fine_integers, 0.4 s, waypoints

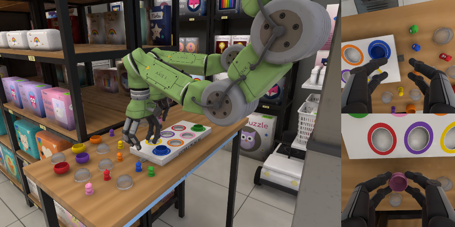R 517 -44 55, 1 0 -100, 0 100 0, 27, tips 19 -21 146, 18 22 146, -18 22 147, -18 -21 146. L 390 171 69, 0 0 -100, 17 99 0, 46, tips 19 30 147, 18 -31 146, -18 -31 147, -18 31 147. Base. Camera -105 649 403, 59 -74 -33, -79 -62 -2
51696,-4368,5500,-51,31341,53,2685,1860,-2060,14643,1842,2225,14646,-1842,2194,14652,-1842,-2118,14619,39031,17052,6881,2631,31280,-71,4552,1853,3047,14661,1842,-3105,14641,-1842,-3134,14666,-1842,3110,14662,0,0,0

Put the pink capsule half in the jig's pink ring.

42211,-3950,6963,-51,31398,22,1200,1860,-1661,14543,1842,1614,14489,-1842,1592,14492,-1842,-1618,14519,44886,24872,6769,6380,30727,60,4546,1853,3024,14656,1842,-3083,14646,-1842,-3127,14668,-1842,3086,14665,-17,-8,0
